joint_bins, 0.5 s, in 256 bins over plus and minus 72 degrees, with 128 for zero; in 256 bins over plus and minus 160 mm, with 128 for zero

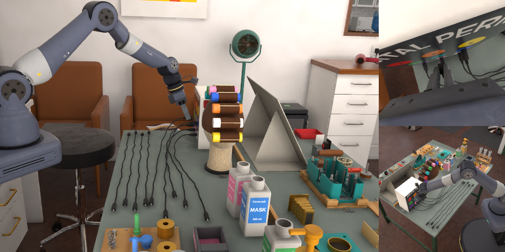R joints 14 61 58 -18 44 45, 685 -205 110, 26 -29 -92, -74 -67 0, 12. Torso joints 524. Base. Camera -439 -1042 545, 76 56 -32, 60 -80 4

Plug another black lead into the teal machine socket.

130 132 119 130 132 124 0 128 128 128 128
